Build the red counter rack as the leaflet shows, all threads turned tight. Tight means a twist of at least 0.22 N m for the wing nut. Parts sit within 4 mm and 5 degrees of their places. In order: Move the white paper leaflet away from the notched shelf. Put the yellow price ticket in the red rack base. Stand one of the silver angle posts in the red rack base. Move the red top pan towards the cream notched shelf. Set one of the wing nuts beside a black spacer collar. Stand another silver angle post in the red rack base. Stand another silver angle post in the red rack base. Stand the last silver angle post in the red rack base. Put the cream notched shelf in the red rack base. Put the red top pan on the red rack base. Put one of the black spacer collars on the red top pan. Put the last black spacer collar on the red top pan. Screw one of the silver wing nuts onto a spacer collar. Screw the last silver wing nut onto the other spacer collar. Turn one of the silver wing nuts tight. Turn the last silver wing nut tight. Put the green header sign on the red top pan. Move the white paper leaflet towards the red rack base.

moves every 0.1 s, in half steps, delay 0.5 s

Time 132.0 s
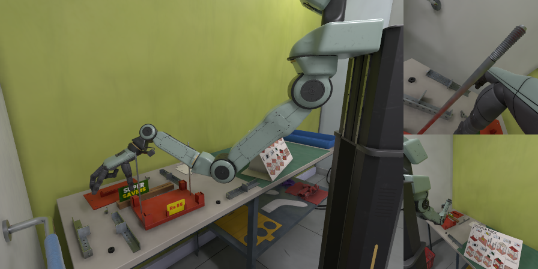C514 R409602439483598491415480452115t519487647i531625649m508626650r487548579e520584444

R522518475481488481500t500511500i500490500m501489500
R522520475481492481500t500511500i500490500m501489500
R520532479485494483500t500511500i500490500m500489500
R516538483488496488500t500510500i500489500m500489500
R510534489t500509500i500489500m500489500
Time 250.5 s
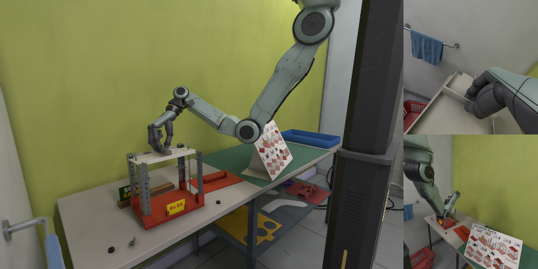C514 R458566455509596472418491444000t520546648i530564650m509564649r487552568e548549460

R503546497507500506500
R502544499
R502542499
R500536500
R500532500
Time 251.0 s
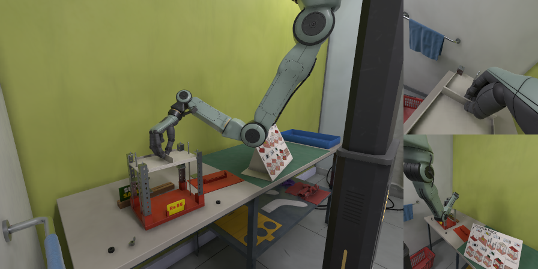C514 R459573454503598480418491444000t519546648i530564650m509564649r487552568e553553456

R502524499
R503516501
R501512502
R500508500
hold
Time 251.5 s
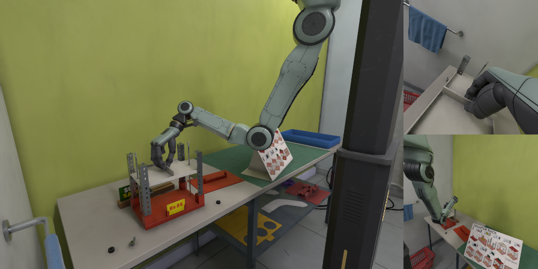C514 R459585454500599483418491444000t519546648i530564650m509564649r487552568e558555454

R500500500
hold
hold
R500502500t500507498i500496499m499497499
R500504500t500499500i500499500m500499500
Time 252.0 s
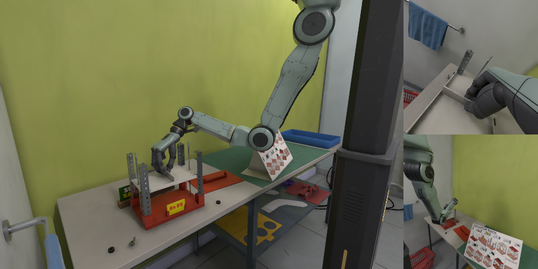C514 R459590454500599483418491444000t519546648i530564650m509564649r487552568e559555453

R500502500i500501500m500501500
hold
R500500500t500500499i500501500m500501500
R500494500t500499500i500502500m500502500
R501476502t500495500i500506500m500506500r500500501
R501452506501502502500t500491500i500509500m500510500r500498505
R504426523504514509500t500489500i500512500m500512500r500499506
R507410541506526517500t500488500i500512500m500512500r500499506
R517408558508538523500i500509500r500499506
R527414569510548526500t500496500r500499505
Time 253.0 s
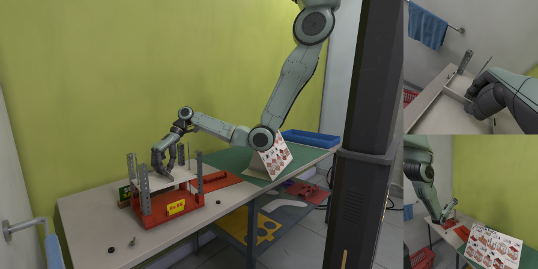C514 R459590454500599483418491444003t519544648i530566650m509566650r487552568e559555453

R544428579510556526500r500499504
R561448587509562525500
R571478589506562519500
R574506587501560513500
R574536581498558505500r500500501
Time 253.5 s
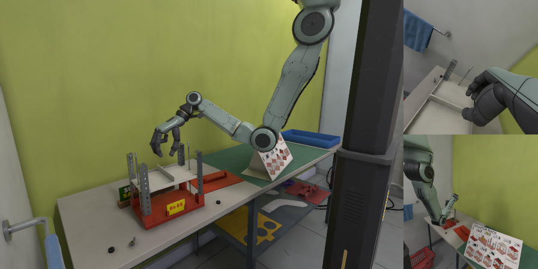C514 R460570462486598489410483459033t519530648i530582650m509582650r487550575e564557453

R568558575495554498500
R564574570492550493500
R562586564491546489500
R562596560489544485500
R561600554488542483500
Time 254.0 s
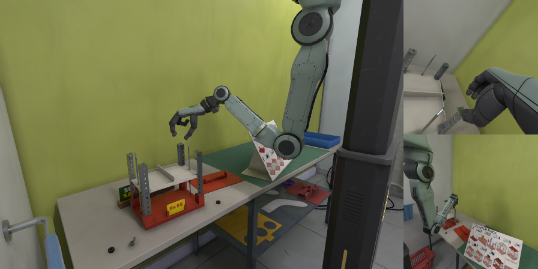C514 R476559486466594509407465511036t519528648i530584650m509583650r487549579e585562444

R561602547488540483500
R561604543488538483500
R559602535490536487500
R557598525493532490500
R545588513497522493500
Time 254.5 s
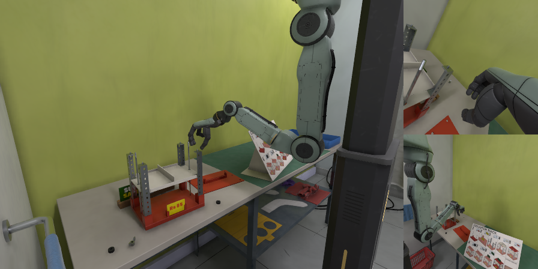C514 R494579505478597513420474554036t519528648i530584650m509583650r487549580e597562436

R530576504498514496500
R516558502
R505540502
R503522501
R500508500
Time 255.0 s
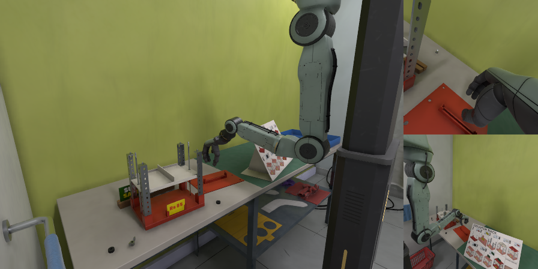C514 R511606516493599507441490580036t519528648i530584650m509583650r487549580e600561433

hold
hold
R500514500i500499500m499499500
R500526500t500504500i500496500m499495500
R500528500502500499500
